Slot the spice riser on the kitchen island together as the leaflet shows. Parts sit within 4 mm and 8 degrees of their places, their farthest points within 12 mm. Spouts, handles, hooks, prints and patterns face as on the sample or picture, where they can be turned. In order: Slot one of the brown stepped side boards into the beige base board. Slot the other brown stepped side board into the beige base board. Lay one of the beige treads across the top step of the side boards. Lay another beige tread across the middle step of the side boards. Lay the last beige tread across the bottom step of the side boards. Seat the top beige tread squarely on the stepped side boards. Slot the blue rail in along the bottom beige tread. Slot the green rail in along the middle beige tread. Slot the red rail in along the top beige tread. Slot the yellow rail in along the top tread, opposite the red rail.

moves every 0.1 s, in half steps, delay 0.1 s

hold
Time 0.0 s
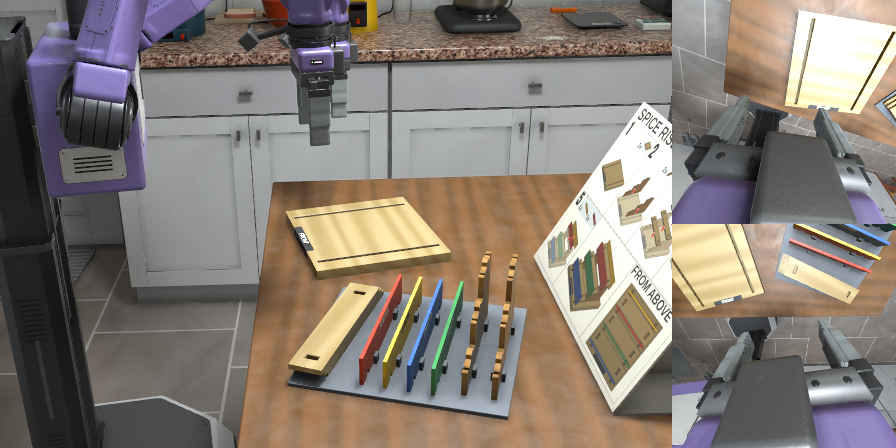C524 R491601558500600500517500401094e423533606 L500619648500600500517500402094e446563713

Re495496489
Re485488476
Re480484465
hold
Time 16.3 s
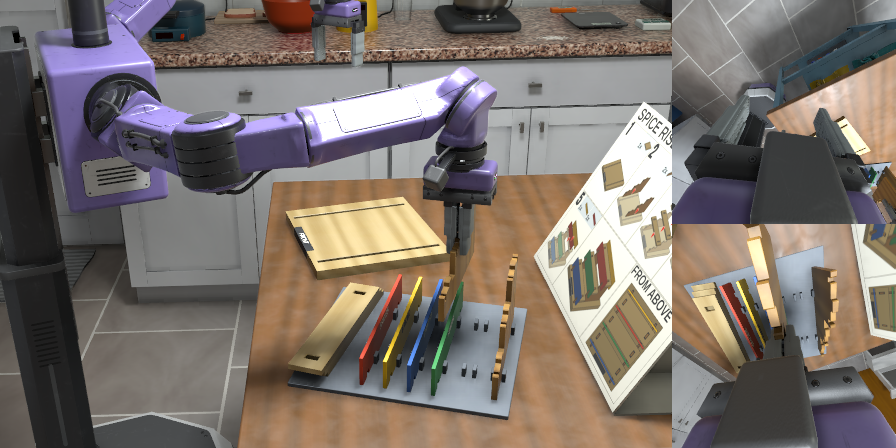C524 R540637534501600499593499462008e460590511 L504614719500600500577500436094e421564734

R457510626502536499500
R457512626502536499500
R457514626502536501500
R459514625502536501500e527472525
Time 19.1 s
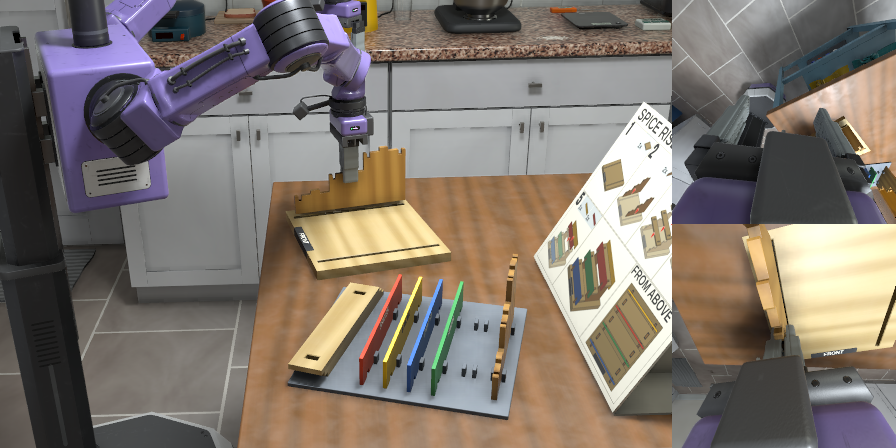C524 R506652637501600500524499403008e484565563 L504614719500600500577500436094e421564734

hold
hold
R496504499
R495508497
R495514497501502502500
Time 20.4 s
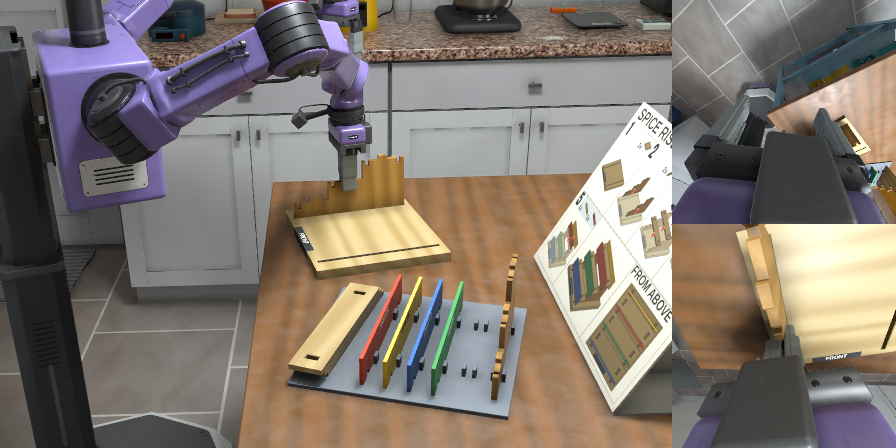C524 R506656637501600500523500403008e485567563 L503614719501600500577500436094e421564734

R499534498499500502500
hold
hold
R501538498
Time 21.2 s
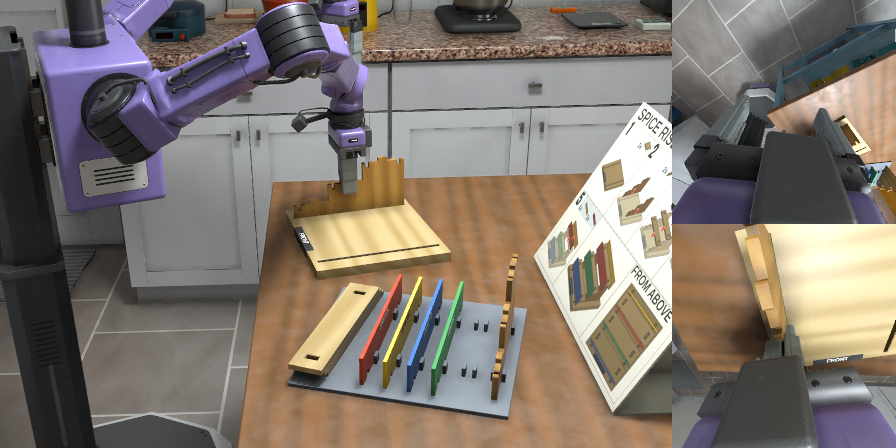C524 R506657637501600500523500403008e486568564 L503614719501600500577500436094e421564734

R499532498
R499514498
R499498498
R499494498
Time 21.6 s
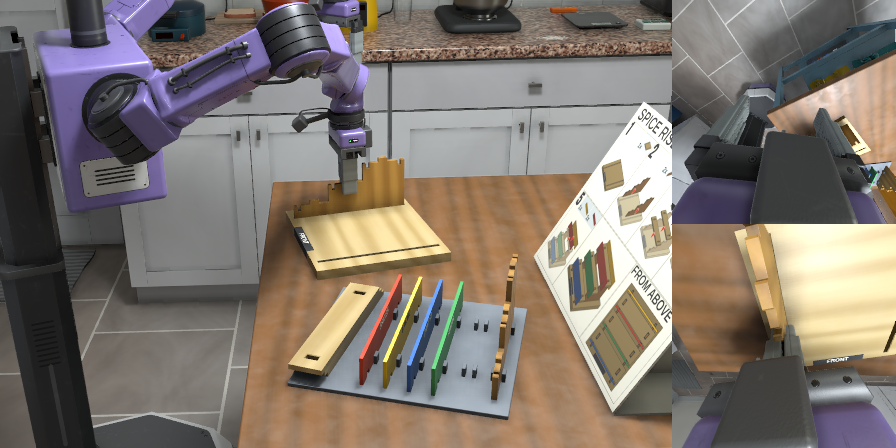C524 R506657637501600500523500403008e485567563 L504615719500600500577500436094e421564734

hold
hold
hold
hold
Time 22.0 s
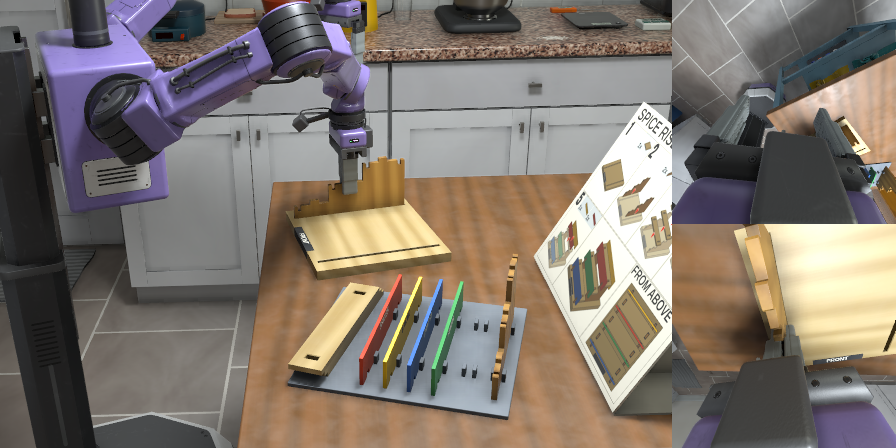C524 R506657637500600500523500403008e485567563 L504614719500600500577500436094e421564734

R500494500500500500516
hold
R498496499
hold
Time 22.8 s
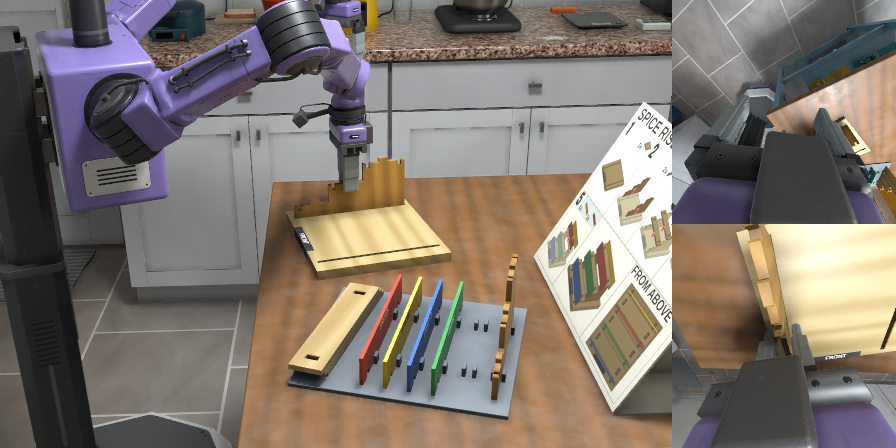C524 R506653637500600500523500403024e484565562 L504615719500600500577500436094e421564734

R510400472e475470460
R521404445e470474442
R532422419500496500500e469488426
R541448395498488501500e471508413
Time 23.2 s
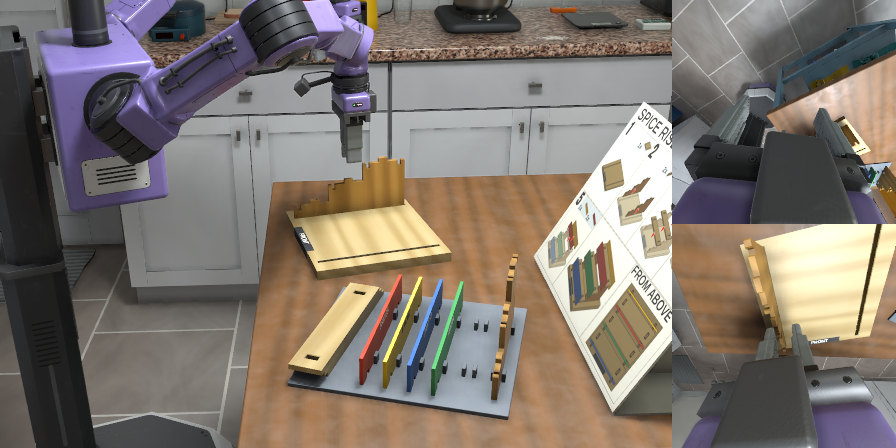C524 R509636628501600500524500403024e479561552 L504614719500600500577500436094e421564734

R546468383498480501500e474524410
R549486378498472501500e477536411
R549496378498468501500e476544415
R549504378498466501500e476550422
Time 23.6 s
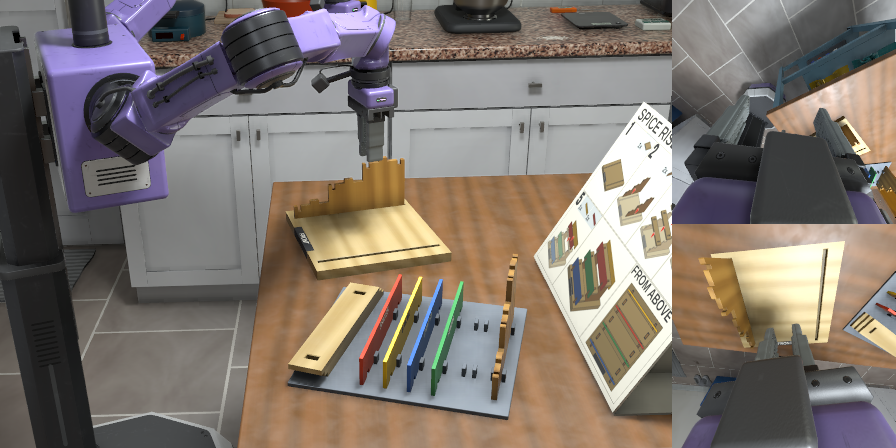C524 R518631607500600500539500408024e474567536 L504614719500600500577500436094e421564734

R549508378498466501500e474552428
R548510377498466501500e472550437
R548510377498468501500e473548446
R548510377498466499500e473546452
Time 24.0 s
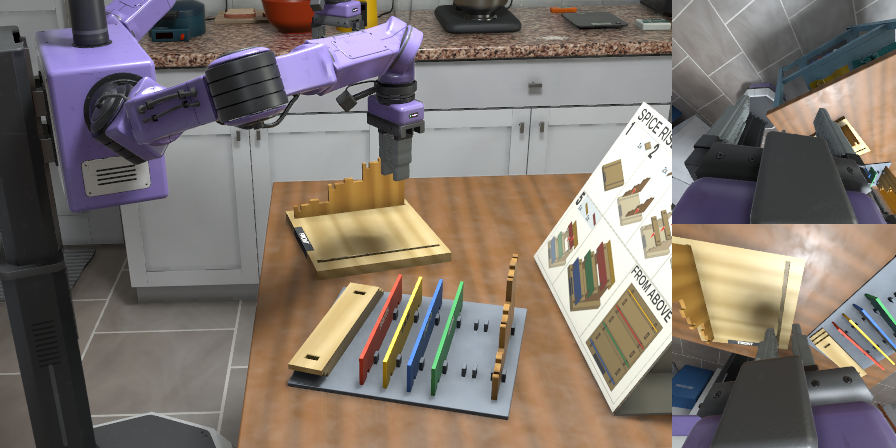C524 R527632585500600501557501418024e469576523 L504615719500600500577500436094e421564734

R551508378498466499500e478544461
R551508378498466499500
R550508376498466501500
R548510377498466501500
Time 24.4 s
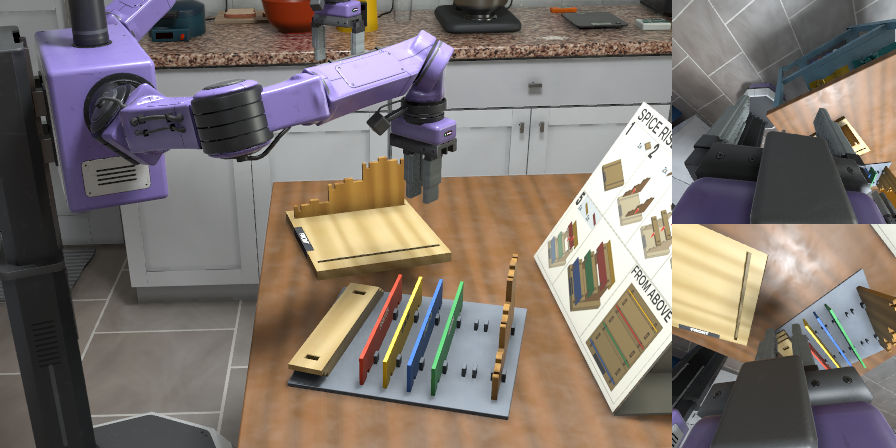C524 R536633563500600500574500432024e465583517 L504614719500600500577500436094e421564734

R548510377498466499500
R548510377498466499500
R549508378498466499500
R549508378498466501500
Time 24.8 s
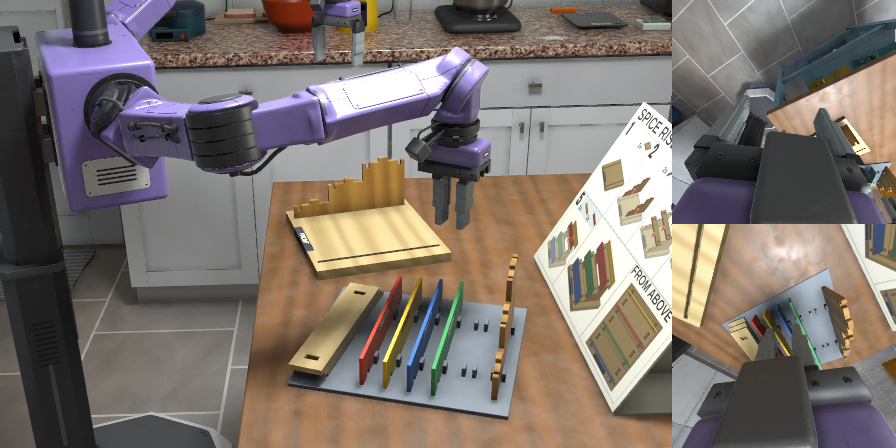C524 R544635541500600500586500450024e464586515 L504614719500600500577500436094e421564734

R551508378499468498500
R549508380499472498500
R545508388498478499500
R535504410498484499500
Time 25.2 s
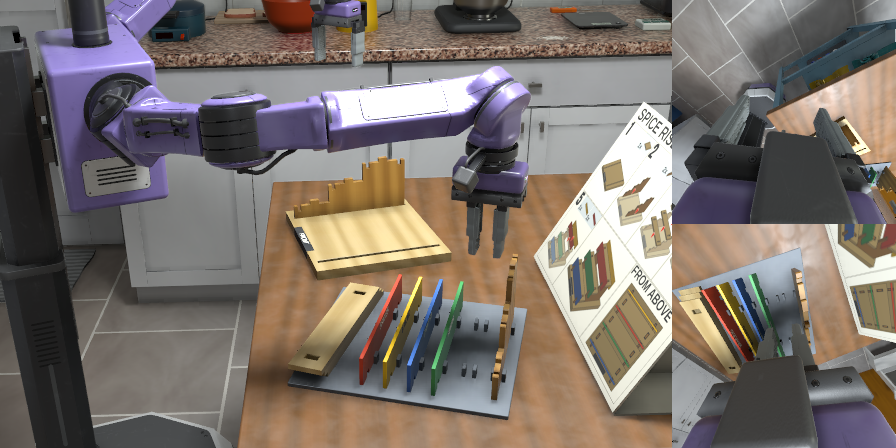C524 R553636519500600501594500466024e469585520 L504614719500600500577500436094e421564734

R526504435
R516502464
hold
R501500496498500499500
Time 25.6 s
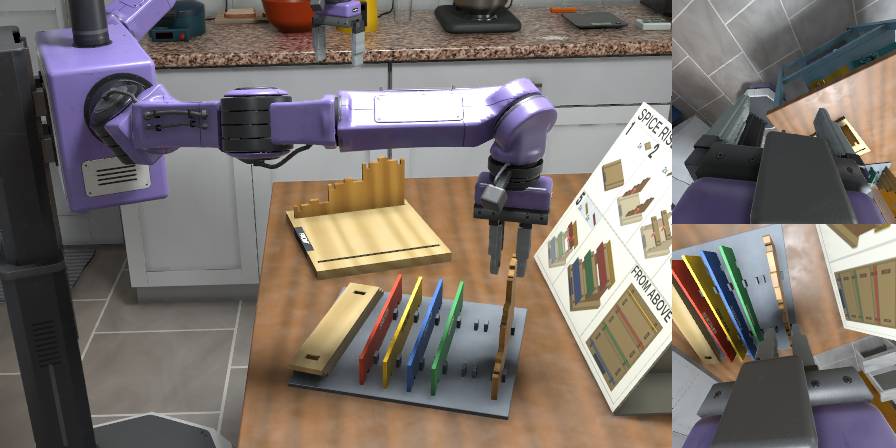C524 R557637511500600501595500470024e474586524 L504614719500600500577500436094e421564734

hold
hold
R500520500e501512496
R501540502e505520494
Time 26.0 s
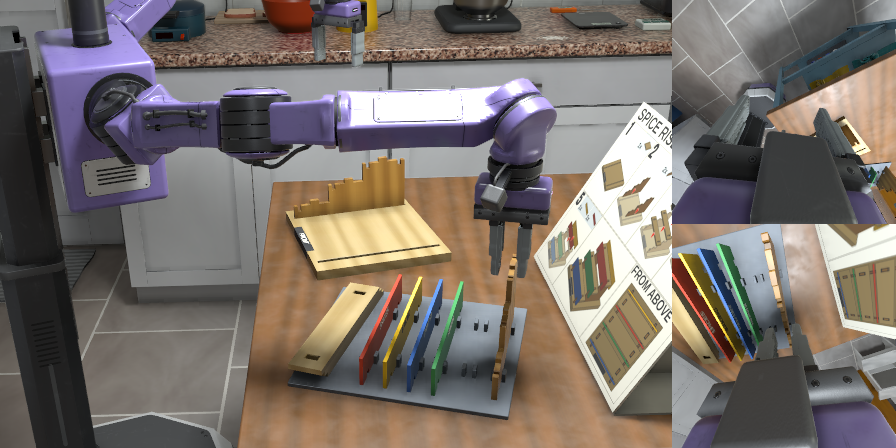C524 R557637511501600500595499470024e473586523 L504614719500600500577500436094e421564734

R501560502499500502500
R502568499
R500568500 L500500500
R500562500
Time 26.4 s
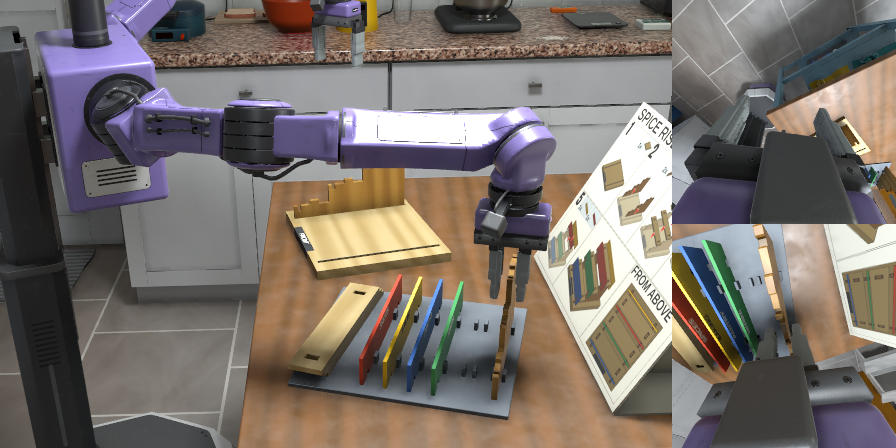C524 R557649511499600499595500470024e474590523 L504614719500600500577500436094e421564734

R500548500
R500534500
R500518500
hold
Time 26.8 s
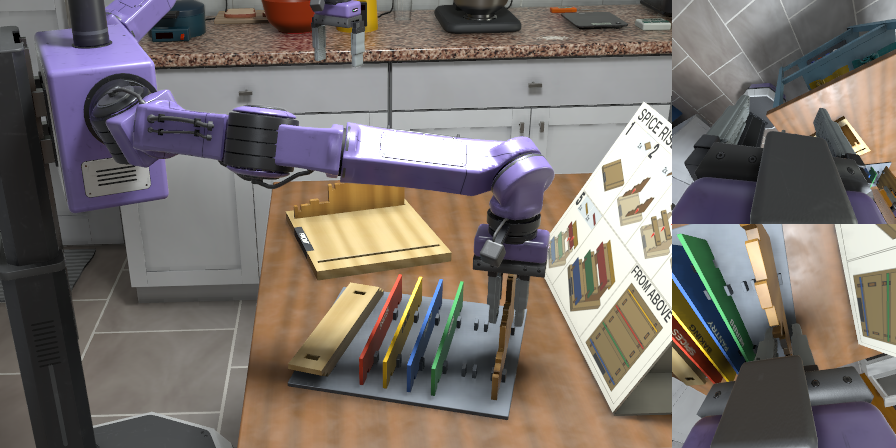C524 R557656511499600499595500470024e474592523 L504615719500600500577500436094e421564734

hold
R500500500500498500476
hold
hold
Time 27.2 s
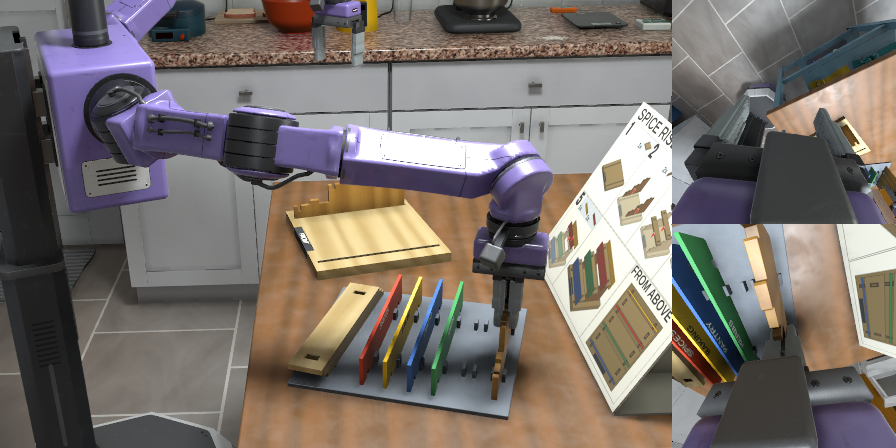C524 R557657511500600499596500470008e474592523 L504614719500600500577500436094e421564734

hold
R500496500
R500484500
R500470500
R498458501
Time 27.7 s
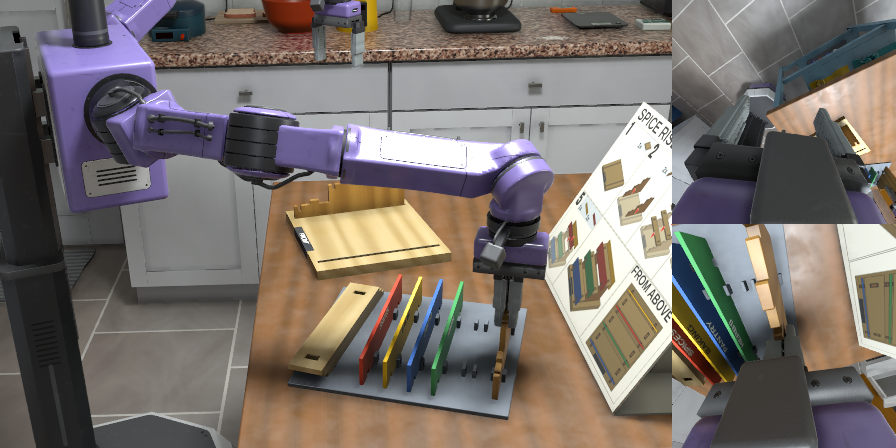C524 R557655511499600499596501470008e474591523 L504615719500600500577500436094e421564734

R498456501
R498468501
hold
hold
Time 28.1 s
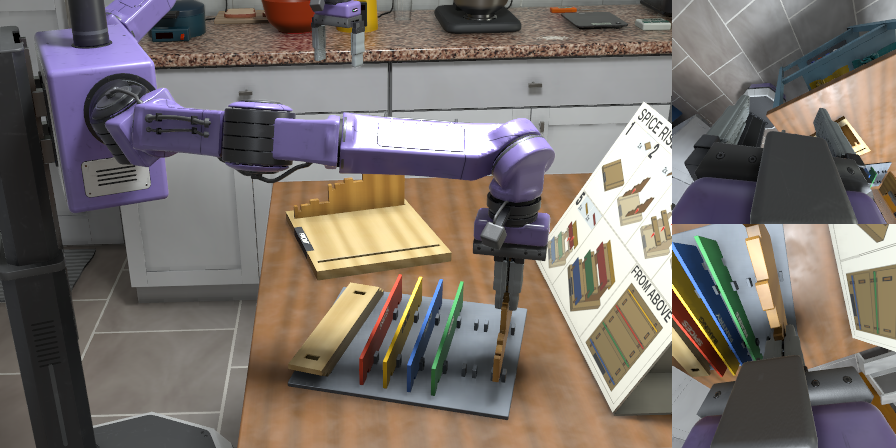C524 R556649511500600499596500471008e474590523 L504614719500600500577500436094e421564734

hold
hold
R495480512
R487462527500502500500
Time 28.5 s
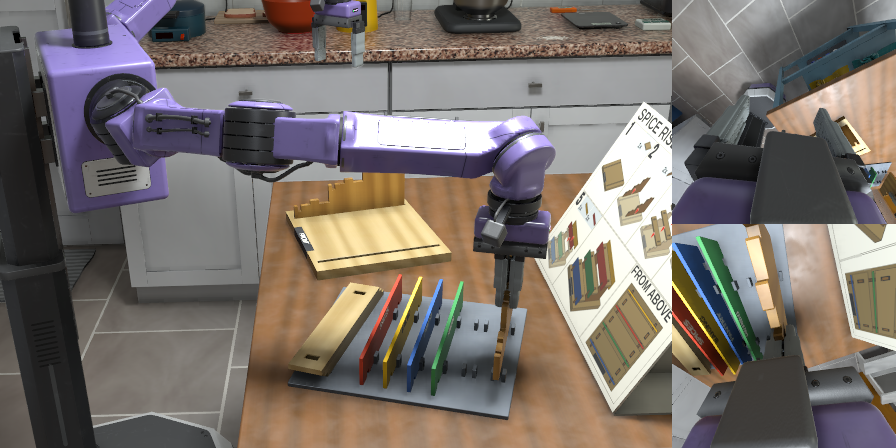C524 R556648511499600499596500470008e473589523 L504615719500600500577500436094e421564734

R473452554500508500500
R457458578500516500500
R451470594502526499500e457506461
R452482596502536499500
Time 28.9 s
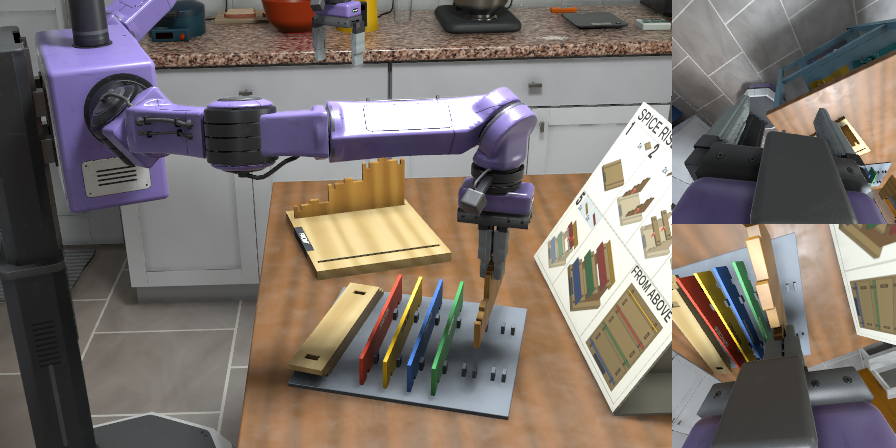C524 R550640523500600499593499462008e466588517 L504614719500600500577500436094e421564734

R453492594502542501500
R453498594502544501500
R451500594502544501500
R451502592502544501500
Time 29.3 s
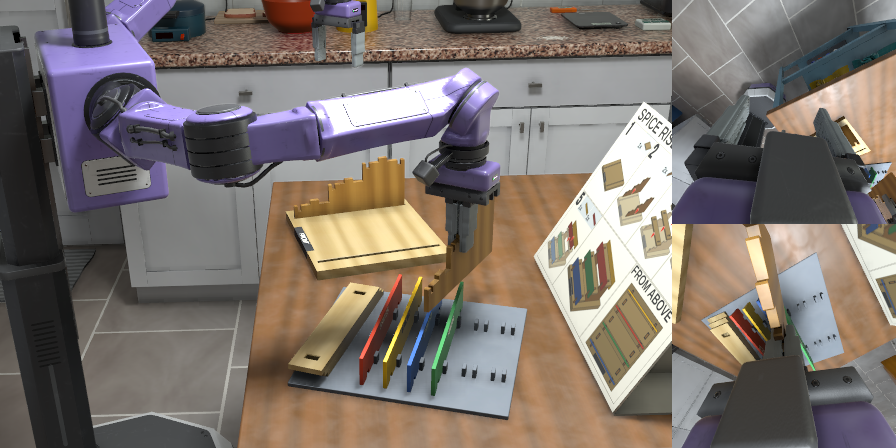C524 R542640540500600499579499439008e462589513 L504615719500600500577500436094e421564734

R451502592502544501500
R453504592501544502500
R453504594501544502500
R453504594502544501500
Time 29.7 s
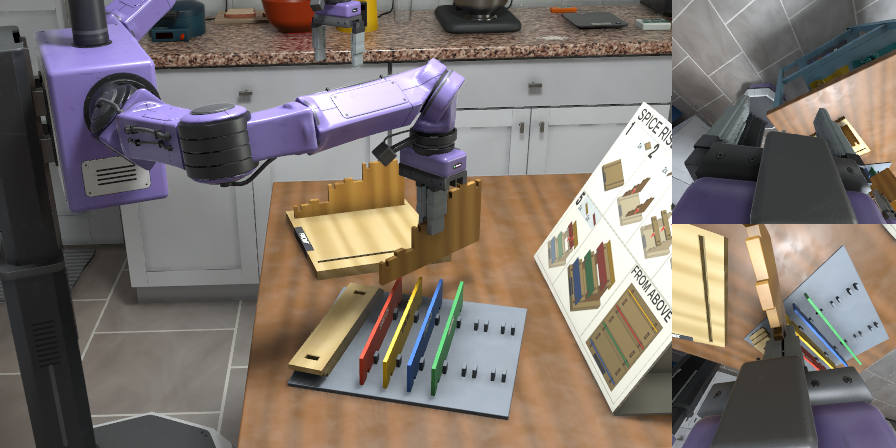C524 R532640559500600499556499417008e462588513 L504615719500600500577500436094e421564734

R453506594502544499500e512488511
R453510594502544499500
R451516594500542500500
R451522594502538501500
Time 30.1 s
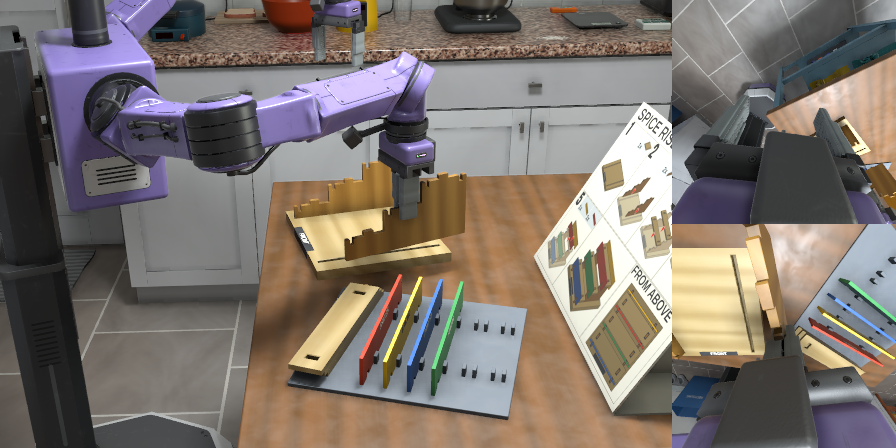C524 R525642574500600499535499406008e465584516 L504614719500600500577500436094e421564734

R454532589502526501500
R462540574
R475542549500504500500
R487538525
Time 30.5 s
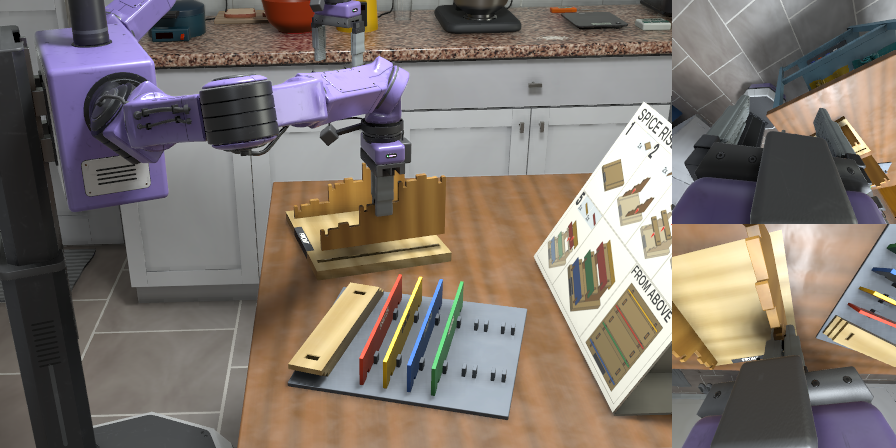C524 R518649588500600499523500403008e469580521 L504615719500600500577500436094e421564734

R497524509e507510502
R499512502
hold
hold
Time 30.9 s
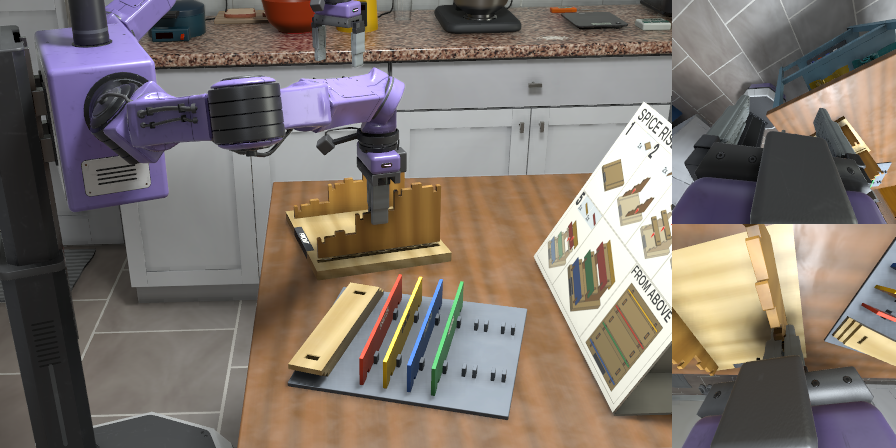C524 R517652589500600500523500403008e470581522 L504615719500600500577500436094e421564734

hold
R501504502
R501510502501500502500
R501514502
R501516502
R500520500
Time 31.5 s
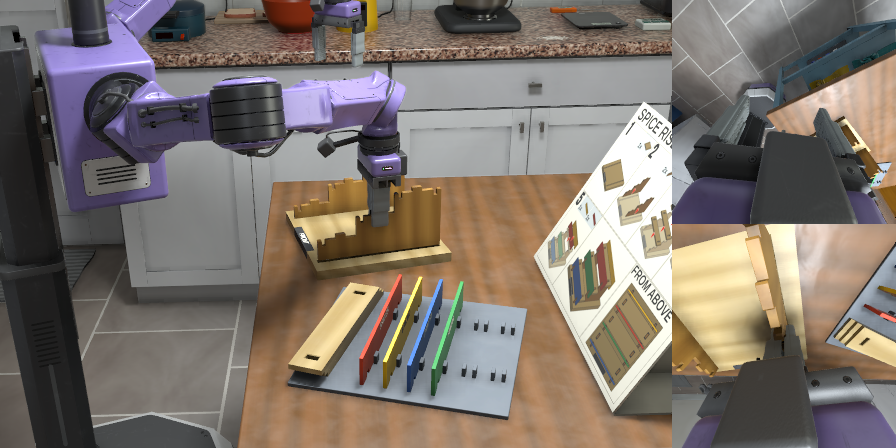C524 R517654590499600500523500403008e471582523 L504615719500600500577500436094e421564734

R500526500
R500534500
R500540500
R499540498
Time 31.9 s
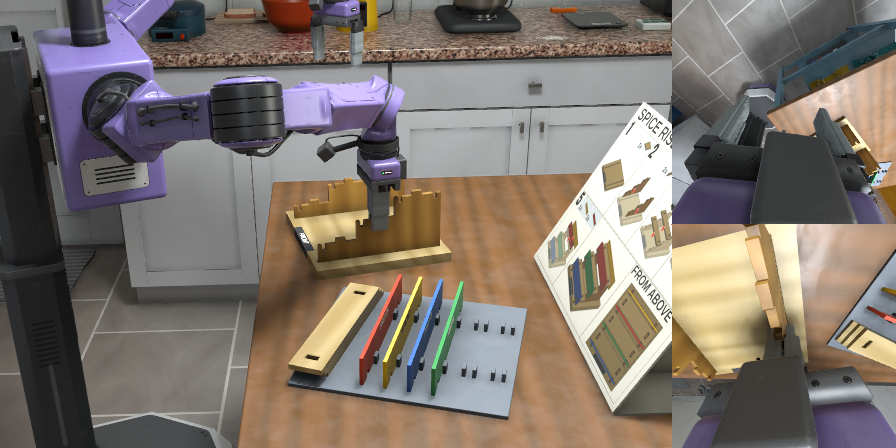C524 R517656590500600499523499403008e472582523 L503614719500600500577500436094e421564735

hold
hold
hold
hold
R502538499
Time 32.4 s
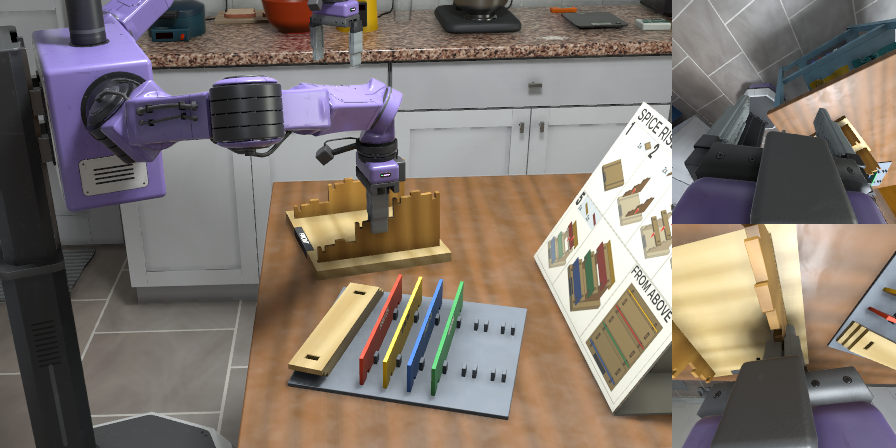C524 R517656590501600499523499403008e472582523 L503614719501600500577500436094e421564735

R502544499
R502544499
hold
hold
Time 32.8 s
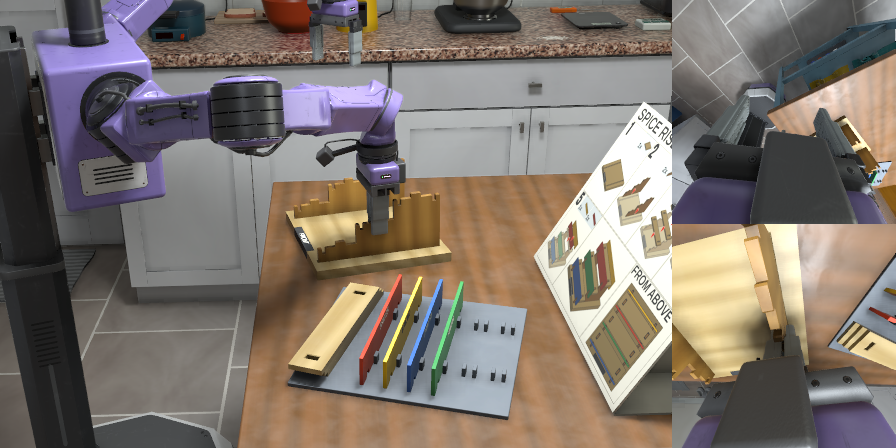C524 R517657590500600499523499403008e472582524 L503614719501600500577500436094e421564735

R499534498
R499518498
R499502498
R499500498
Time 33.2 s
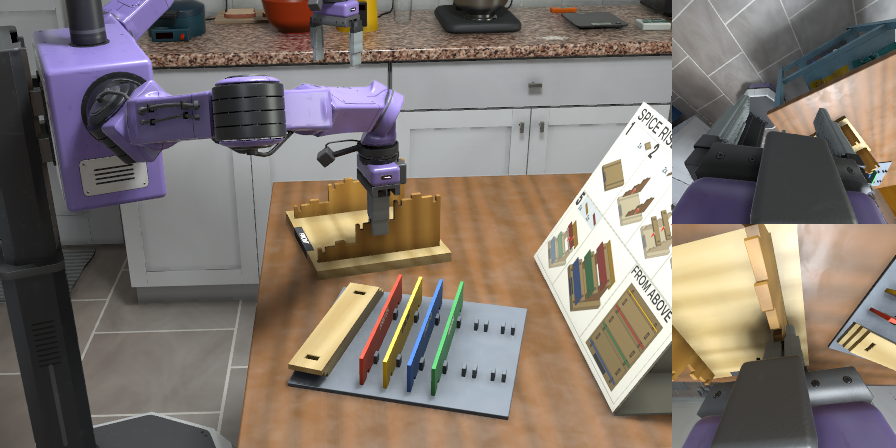C524 R517657590500600499523499403008e472582523 L503614719500600500577500436094e421564734

R500498500
hold
hold
hold
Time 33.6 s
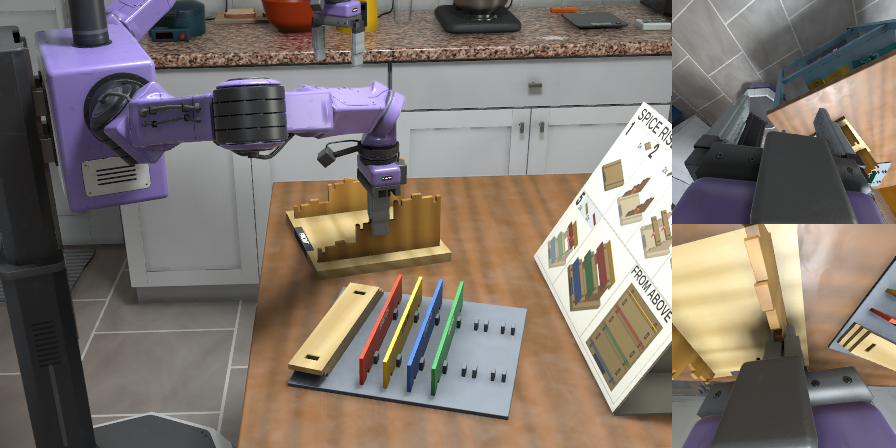C524 R517657590500600500523500403008e471582523 L504614719500600500577500436094e421564734

R500500500501500502516
hold
hold
hold
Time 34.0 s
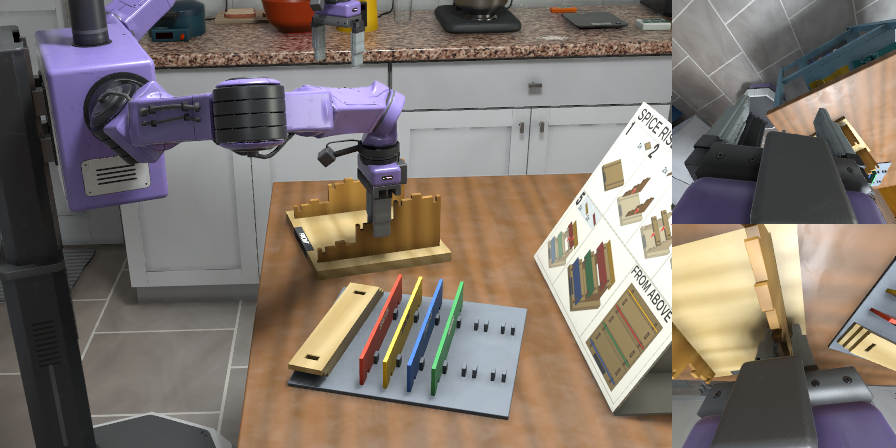C524 R517657590499600500523500403024e471582523 L504614719500600500577500436094e421564734

R498496501
R498476501
R498452499
R496432487e481494485
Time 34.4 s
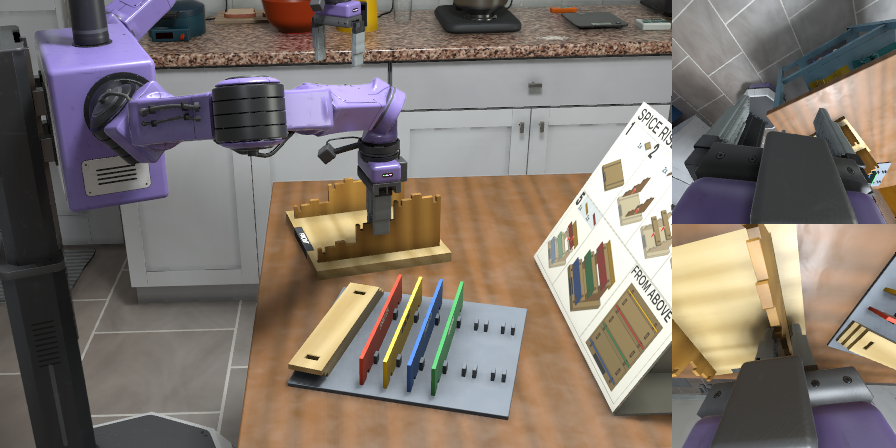C524 R517654590499600500523500403024e471581522 L504614719500600500577500436094e421564734

R491426471500498500500e470504471
R483448445500490500500
R476478422500478500540
R473506410498466501540
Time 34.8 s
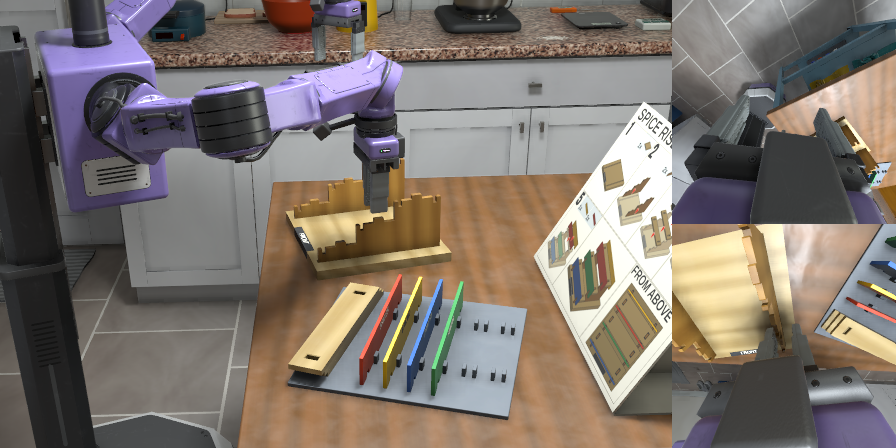C524 R515643581500600501529501404024e463585515 L504615719500600500577500436094e421564734

R473520410498460501540
R474526414498456501540
R472526415498454501537
R472526415498454501500
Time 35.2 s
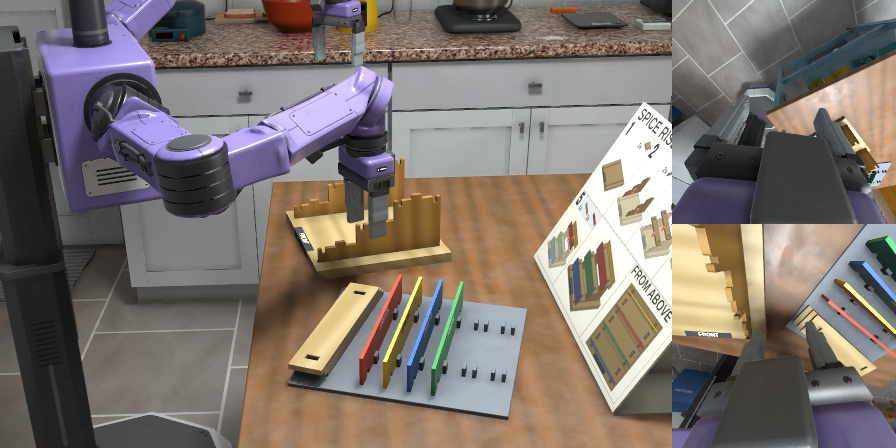C524 R510647565500600500553501415065e451601506 L504615719500600500577500436094e421564734

R474526414498454499500
R474526414498456499500
R474526414498456501500
R474526414498456501500
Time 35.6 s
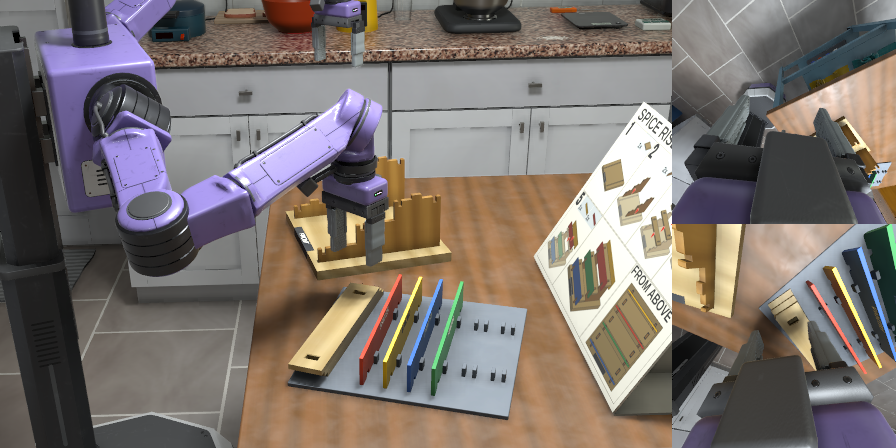C524 R505651550501600500575500434065e438618504 L504614719500600500577500436094e421564734

R474528414498454501500
R472532415498456501500e434552510
R472534416498462501500e435536507
R476534428498474501500e445522506
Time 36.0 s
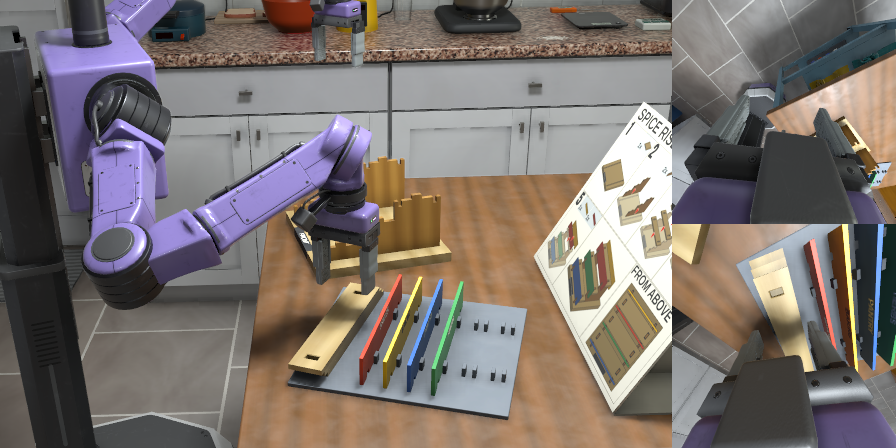C524 R500657535501600501590500456065e426629505 L504614719500600500577500436094e421564734

R483530445e460516506
R491520469
hold
hold
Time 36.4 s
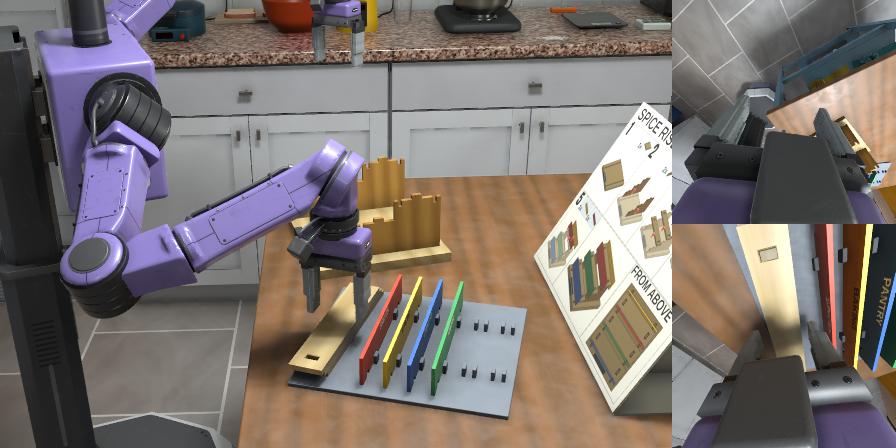C524 R498661527501600500592500462065e421631506 L504614719500600500577500436094e421564734

hold
R499512498
R499524498500498500500
R499528498
R499524498
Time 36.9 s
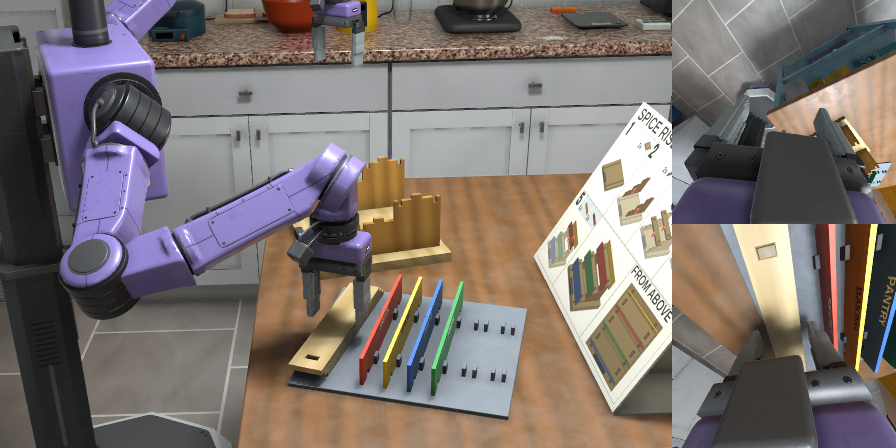C524 R498663527500600500593500462065e420633507 L504615719500600500577500436094e421564734

hold
R498506501
R500500500498500501500
R500500500498500501460
